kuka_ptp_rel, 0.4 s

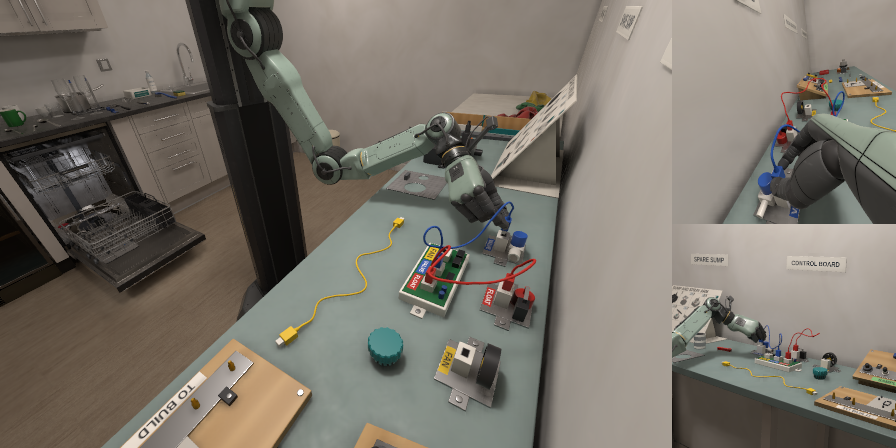R joints -34 24 95 -45 -80 107, 726 254 79, 67 30 -68, 43 -90 3, 6, tips 20 38 148, 21 72 150, 8 54 75, -13 52 67. Torso joints 612. Base. Camera 1008 -336 459, -72 42 -56, 54 84 -6

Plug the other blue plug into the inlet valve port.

PTP_REL {A1 0.02, A2 -0.10, A3 -1.21, A4 -0.15, A5 0.91, A6 0.91}
GRIP(0.0)
